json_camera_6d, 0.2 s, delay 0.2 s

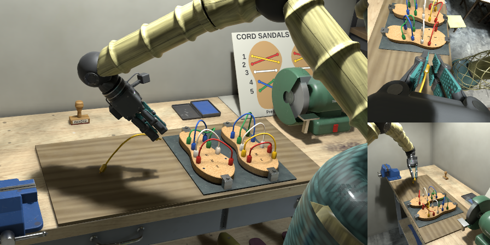R -74 17 1382, 61 63 48, 18 47 -86, 13. Camera 1652, 8 -89 -46
{"arm": {"position": [-0.074, 0.017, 1.382], "rotation": [0.771, -0.613, -0.173, 0.182, 0.473, -0.862], "gripper": 0.013}}

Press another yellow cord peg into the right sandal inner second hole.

{"arm": {"position": [0.011, -0.028, 1.386], "rotation": [0.941, -0.337, 0.035, 0.200, 0.469, -0.860], "gripper": 0.000}}
